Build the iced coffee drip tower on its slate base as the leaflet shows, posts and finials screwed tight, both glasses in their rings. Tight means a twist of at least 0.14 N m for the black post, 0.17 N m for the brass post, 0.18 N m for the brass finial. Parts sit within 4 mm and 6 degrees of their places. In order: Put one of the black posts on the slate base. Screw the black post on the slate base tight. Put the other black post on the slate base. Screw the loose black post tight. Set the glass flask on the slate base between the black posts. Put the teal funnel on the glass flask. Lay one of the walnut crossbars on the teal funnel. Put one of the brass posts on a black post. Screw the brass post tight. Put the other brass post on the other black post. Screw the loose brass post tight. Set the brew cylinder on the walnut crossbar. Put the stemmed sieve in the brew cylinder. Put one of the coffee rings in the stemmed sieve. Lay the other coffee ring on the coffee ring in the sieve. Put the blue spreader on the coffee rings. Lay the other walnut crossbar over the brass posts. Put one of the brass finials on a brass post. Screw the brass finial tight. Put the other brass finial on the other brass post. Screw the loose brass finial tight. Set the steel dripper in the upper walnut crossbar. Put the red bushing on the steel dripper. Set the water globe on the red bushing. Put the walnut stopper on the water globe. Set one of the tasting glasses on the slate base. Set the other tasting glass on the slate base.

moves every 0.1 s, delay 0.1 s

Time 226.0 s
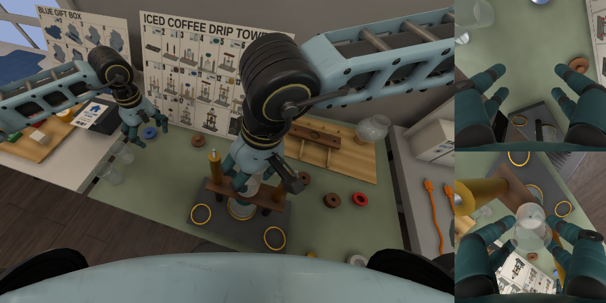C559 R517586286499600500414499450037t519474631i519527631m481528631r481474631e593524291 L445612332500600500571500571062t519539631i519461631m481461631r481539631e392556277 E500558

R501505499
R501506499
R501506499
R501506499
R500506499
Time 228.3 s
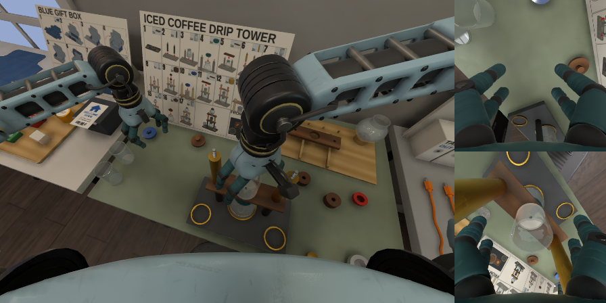C559 R517590286499600500414499450101t518442631i519559632m481559631r481441631e593525291 L445612332500600500571500571062t519539631i519461631m481461631r481539631e392556277 E500558

R512472505t500511500i500489500m500489500r500511500
R526478513t500511495i500489497m500489497r500511497
R541484522t500511490i500489493m500489492r500511492
R551493531t500509489i500488486m500488486r500512486
R555503536t500505492i500495491m500494491r500506491
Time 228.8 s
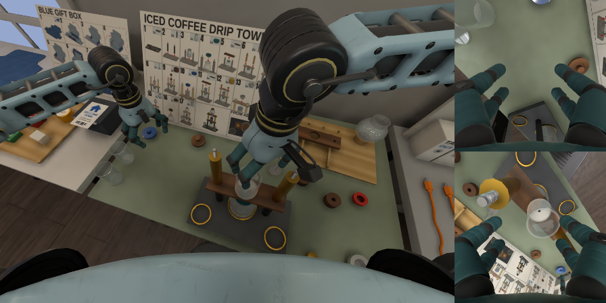C559 R525580291499600500414499450066t518460625i519542628m481542627r481458627e604526285 L445612332501600500571500571062t519539631i519461631m481461631r481539631e392556277 E500558

R549518538t500504495i500495492m500495493r500505493
R540532539t500502499i500498500m500498500r500502500
R529547539t500501499i500500499m500500499r500500499
R520559540t500502499i500496499m500496499r500504499
R513568539t500506498i500491497m500491497r500509497e497524510
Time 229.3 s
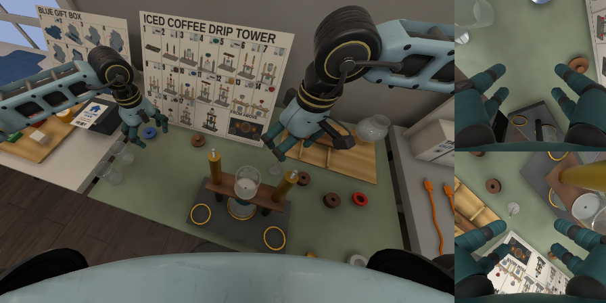C559 R542590307499600499414498450055t518465619i519536620m481536620r481464620e614537280 L445612332500600500571500571062t519539631i519461631m481461631r481539631e392556277 E500558

R509571537502500499500t500500499i500500498m500500498r500500498
R506567532i500502499m500502499r500498499
R505560527
R504549520
R503538514
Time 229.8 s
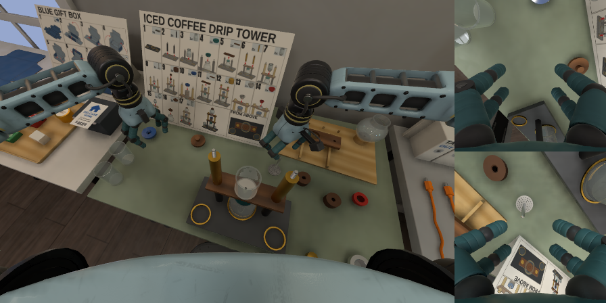C559 R545616320499600499414499450053t518465617i519534618m481534617r481466618e610546285 L445612332500600500571500571062t519539631i519461631m481461631r481539631e392556276 E500558

R502524508
hold
R501505500
hold
hold
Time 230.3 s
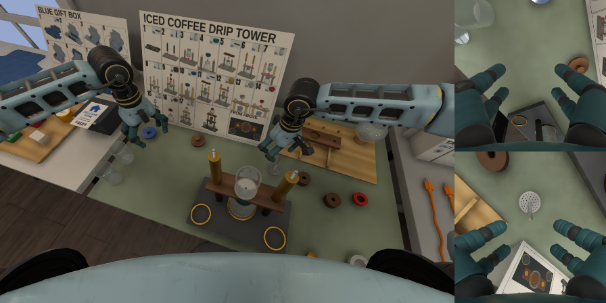C559 R546624323499600500414499450053t518465617i519535618m481534617r481466618e609548286 L445612332500600500571500571062t519539631i519461631m481461631r481539631e392556277 E500558

hold
R500513500t500507495i500493495m500494495r500506495
R500524500500500499500
R500529499t500506495i500494495m500494495r500506495
R501524499t500503496i500496496m500496496r500504496
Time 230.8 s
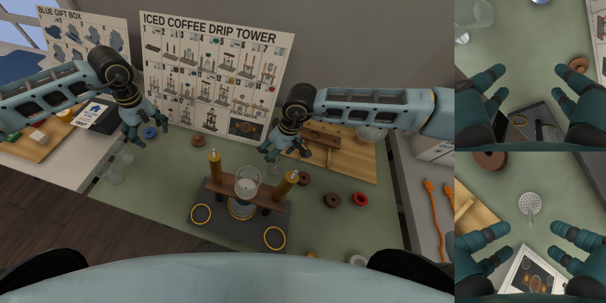C559 R545630324500600500414500449041t518472613i519529613m481529613r481471613e608551287 L445612332500600500571500571062t519539631i519461631m481461631r481539631e392556277 E500558

R501514499t500502497m500497497r500503497
Rt500503497i500498497m500497497r500503497
R500502499t500504499i500497498m500497498r500503498
Rt500504500i500497499m500496499r500504499
Rt500505500i500496499m500496499r500504499
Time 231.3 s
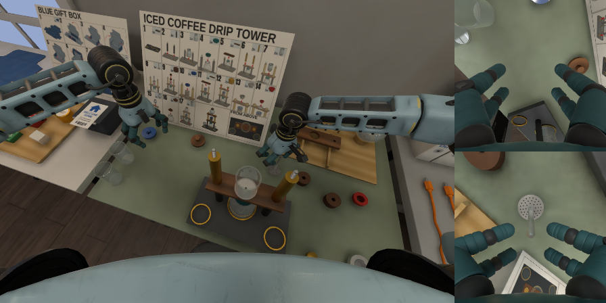C559 R546634324500600500414500450031t518477609i519525610m481524609r481476609e608552287 L445612332500600500571500571062t519539631i519461631m481461631r481539631e392556277 E500558

Rt500505500i500496500m500495500r500505500
Rt500505500i500495500m500495500r500505500
Rt500505500i500495500m500495500r500505500
Rt500505500i500495500m500495500r500505500
Rt500505500i500495500m500495500r500505500
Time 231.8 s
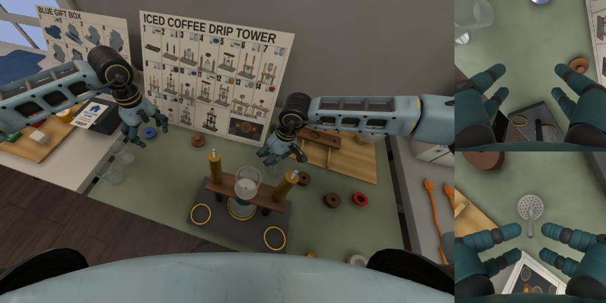C559 R546634324500600500414500450018t518485609i519518609m481518609r481482609e608552287 L445612332500600500571500571062t519539631i519461631m481461631r481539631e392556277 E500558

Rt500505500i500495500m500495500r500505500
Rt500505500i500495500m500495500r500505500
Rt500505500i500495500m500495500r500505500
Rt500505500i500495500m500495500r500505500
Rt500500499i500499500m500495500r500505500
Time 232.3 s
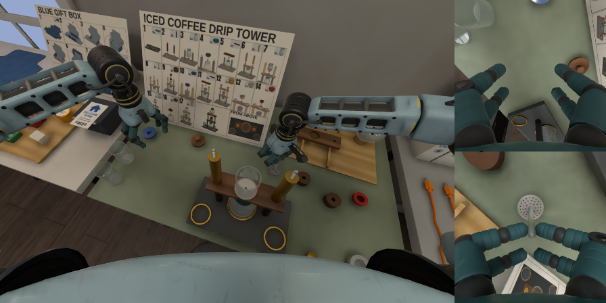C559 R546634324500600500414500450005t518492610i519512610m481510609r481489609e608552287 L445612332500600500571500571062t519539631i519461631m481461631r481539631e392556277 E500558

Rt500499499i500500499m500495500r500505500
Rt500501499i500499499m500497500r500503500
Rt500504498i500496497m500499498r500501498
Rt500505497i500494496m500497496r500503496
Rt500505497i500492495m500495495r500505495
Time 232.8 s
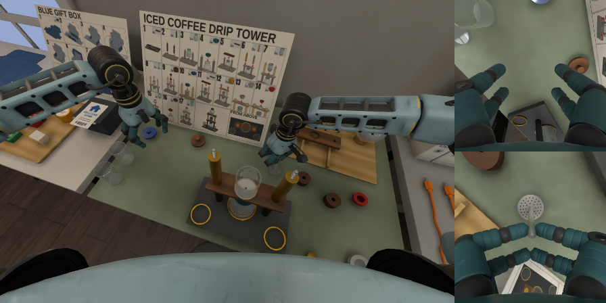C559 R546634324500600500414500450004t518492609i519512609m481507608r481493608e608552287 L445612332500600500571500571062t519539631i519461631m481461631r481539631e392556277 E500558

hold
hold
Rm500497498r500503498
R500497499
R500494499
R499486498500498500500
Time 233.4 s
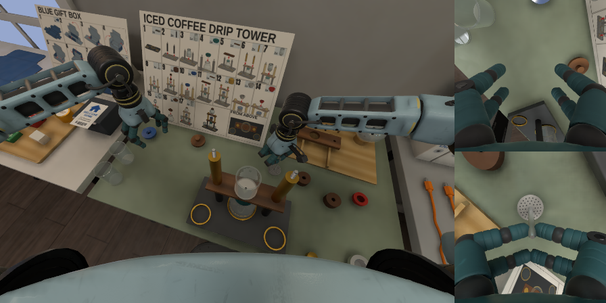C559 R546634324500600500414500450003t519492609i519511609m481506607r481494607e608552287 L445612332500600500571500571062t519539631i519461631m481461631r481539631e392556277 E500558

R497477496500493500500e501488499 Le501501501
R493464492500486500500e501483499
R488449487500480500500e500477499
R482435482500475500500e499474499
R477426478500471500500e495468500
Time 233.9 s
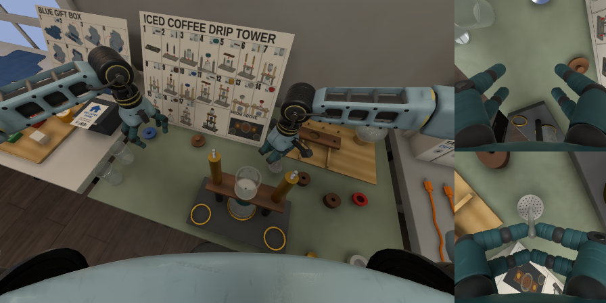C559 R543622321500600500422500437003t519492609i519511609m481506607r481494607e609546286 L445612332500600500571500571062t519539631i519461631m481461631r481539631e392556276 E500558

R473421474500469500500e490467502
R471420471499468499500
R470420468499467499500
R468422465499466499500
R467428461499466500500
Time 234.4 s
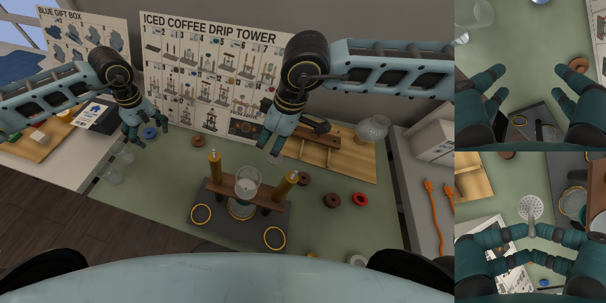C559 R532590311500600501455501411003t519492609i519511609m481506607r481494607e604532287 L445612332500600500571500571062t519539631i519461631m481461631r481539631e392556277 E500558

R465439458499467500500
R464454455499470500500
R463473453499476500500
R466489456499483500500
R472499463
